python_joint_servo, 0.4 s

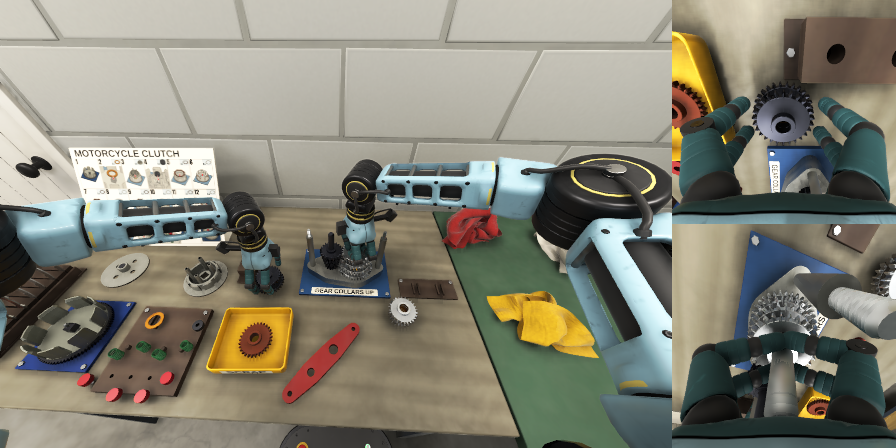R joints 101 23 -110 88 -79 75 47, 495 -69 95, 0 0 -100, -96 -27 0, 0, tips 19 -5 106, 19 5 108, -19 9 109, -19 -11 108. L joints 100 41 -116 102 -87 70 55, 467 166 47, 0 0 -100, 100 -8 0, 70, tips 19 43 131, 19 -43 131, -19 -43 131, -19 43 131. Torso joints 718. Base. Head -2 45. Camera 136 -3 561, 71 -3 -70, -4 -100 0
right.servo_j([1.767, 0.400, -1.912, 1.543, -1.382, 1.313, 0.819])
right.gripper.move(0.000)
right.move_thumb(0.019, -0.005, 0.106)
right.move_index(0.019, 0.005, 0.108)
right.move_middle(-0.019, 0.009, 0.109)
right.move_ring(-0.019, -0.011, 0.108)
left.servo_j([1.741, 0.716, -2.017, 1.787, -1.517, 1.215, 0.954])
left.gripper.move(0.070)
left.move_thumb(0.019, 0.043, 0.131)
left.move_index(0.019, -0.043, 0.131)
left.move_middle(-0.019, -0.043, 0.131)
left.move_ring(-0.019, 0.043, 0.131)
torso.move(0.718)
base.move(0.000, 0.000, 0.000)
head.move(-0.038, 0.778)

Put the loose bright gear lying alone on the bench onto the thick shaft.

right.servo_j([1.767, 0.396, -1.911, 1.538, -1.378, 1.319, 0.815])
right.gripper.move(0.020)
right.move_thumb(0.019, -0.019, 0.109)
right.move_index(0.019, 0.019, 0.110)
right.move_middle(-0.019, 0.019, 0.109)
right.move_ring(-0.019, -0.019, 0.109)
left.gripper.move(0.071)
left.move_thumb(0.019, 0.044, 0.131)
left.move_middle(-0.019, -0.044, 0.131)
